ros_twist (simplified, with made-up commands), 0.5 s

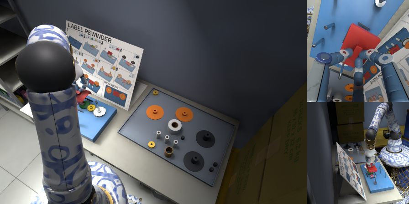R 484 170 130, 1 -1 -100, 94 -34 1, 9, tips 0 -20 147, 10 5 144, -5 5 146. Camera -12 -192 756, 61 5 -79, 12 -99 4

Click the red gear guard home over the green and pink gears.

twist: {linear: {x: 0.002, y: -0.001, z: -0.063}, angular: {x: 0.00, y: 0.00, z: 0.00}}
gripper: {position: 0.000}
thumb: {thumb_x: 0.000, thumb_y: 0.000, thumb_z: 0.000}
index: {index_x: 0.003, index_y: 0.000, index_z: 0.002}
middle: {middle_x: 0.000, middle_y: 0.000, middle_z: 0.000}
